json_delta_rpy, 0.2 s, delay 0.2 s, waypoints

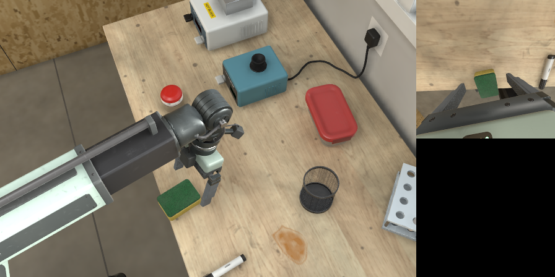R 162 -569 65, -7 30 -95, -97 -24 0, 110. Camera -337 -502 1077, 51 -12 -85, -35 -94 -7

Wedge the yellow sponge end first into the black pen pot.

{"arm": {"position": {"x": -0.1, "y": 0.0, "z": -9.2}, "rotation": {"roll": -0.3, "pitch": -0.1, "yaw": 0.0}}}
